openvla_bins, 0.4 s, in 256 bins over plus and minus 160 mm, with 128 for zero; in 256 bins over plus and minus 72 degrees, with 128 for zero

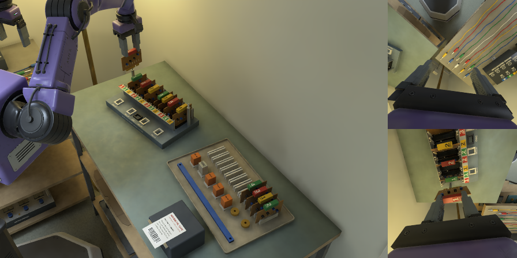R -229 -288 1461, -1 72 69, -72 48 -51, 43. L -630 -316 1413, 0 72 69, -92 -28 29, 94. Base. Camera 1018, 0 -72 -69

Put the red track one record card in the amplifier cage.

128 132 132 128 128 128 81 128 128 128 128 128 128 255 128 128 128
